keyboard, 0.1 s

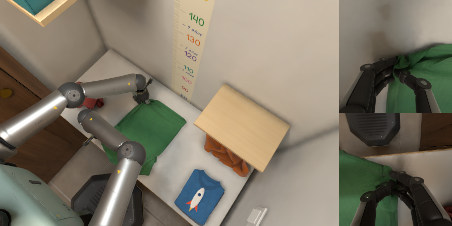R -346 1155 298, -3 100 3, -79 -4 62, 0, tips 0 -8 145, 23 -4 144, 0 9 148, -23 -2 144. L -146 1158 513, -2 100 2, 78 3 -63, 0, tips 0 6 142, 23 -7 144, 0 -12 146, -23 -7 145. Base. Camera 1176, 1 94 35, 100 -1 0

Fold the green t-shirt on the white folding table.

L> thumb 0 -1 -1 ring 0 1 -1
